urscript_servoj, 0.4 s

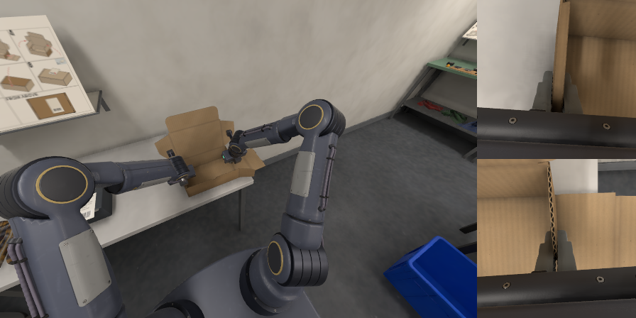R joints 23 39 23 99 -64 31 38, 567 -254 25, 41 2 -91, 5 -100 0, 2. L joints -22 52 7 94 108 -36 -99, 559 -6 31, 49 -1 -87, -1 -100 0, 9. Torso joints 413. Base. Camera 40 -36 665, 60 -30 -74, -45 -90 0
servoj([0.3978, 0.6879, 0.4010, 1.7324, -1.1255, 0.5422, 0.6667]) # right
rq_move(249) # right
servoj([-0.3911, 0.9073, 0.1165, 1.6449, 1.8865, -0.6220, -1.7210]) # left
rq_move(234) # left
set_torso([0.413])
set_base([0.000, 0.000, 0.0000])

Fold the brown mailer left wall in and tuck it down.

servoj([0.3988, 0.6822, 0.4063, 1.7351, -1.1210, 0.5461, 0.6585]) # right
rq_move(247) # right
servoj([-0.3889, 0.9472, 0.0978, 1.6402, 1.8689, -0.5953, -1.6962]) # left
rq_move(236) # left
set_torso([0.411])
set_base([0.000, 0.000, -0.0004])
